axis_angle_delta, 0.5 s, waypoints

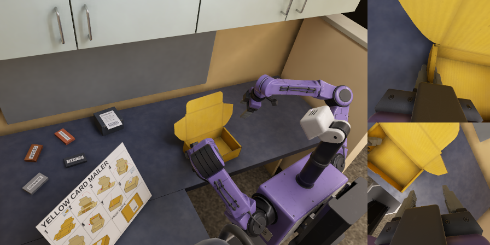R 490 -118 243, 35 -1 -94, 74 -60 29, 69. L 524 152 28, 55 -5 -83, -8 -100 0, 13. Base. Camera -154 815 1188, 53 -47 -71, -57 -81 11

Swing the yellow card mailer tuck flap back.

right position: 10.4 3.0 2.3; rotation: -0.22 0.38 0.90 34.8; gripper: 7.9
left position: 0.2 0.1 -0.6; rotation: -0.08 -1.00 -0.04 0.9; gripper: 0.4
base: 0.0 0.0 0.0
